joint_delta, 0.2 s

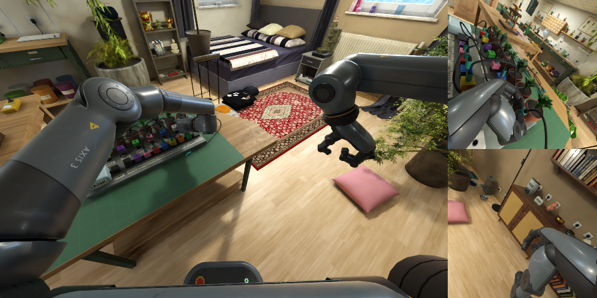R joints 111 92 -108 114 -83 115 -20, 390 -339 194, 0 -1 -100, -57 -82 1, 28, tips 17 16 107, 27 77 109, 6 44 74, -13 41 66. L joints 99 23 -123 56 -116 72 24, 754 177 76, 91 13 -39, 23 -94 24, 0, tips 14 -36 106, 25 -55 109, 6 -45 64, -14 -43 57. Torso joints 513. Base. Head -1 47. Camera 127 -4 528, 68 -2 -73, -3 -100 0

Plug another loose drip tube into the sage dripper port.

R500495500496502501500501t501499500i500500500m500500500r500500500 L492497498496501496499500t508473483i498524478m500500500r500500499
